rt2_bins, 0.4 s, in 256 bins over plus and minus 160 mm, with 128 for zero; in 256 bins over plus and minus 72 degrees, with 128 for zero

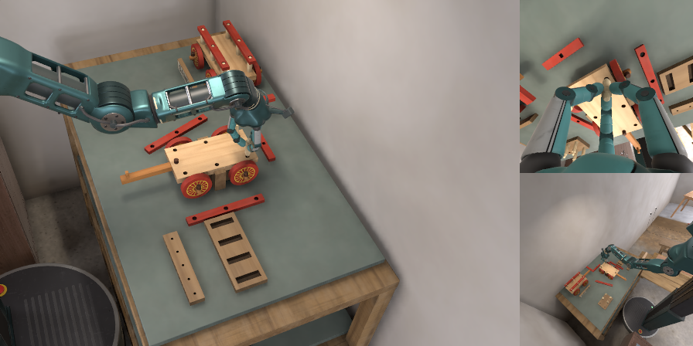R 670 -37 943, 1 0 -100, -85 -52 -1, 10, tips 0 -14 152, 12 7 152, -11 6 152. Base. Camera 235 -985 2040, 29 58 -76, 92 -37 7

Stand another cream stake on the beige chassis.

0 128 128 123 128 128 128 255 128 128 128 128 128 128 128 128 128 128 128 128
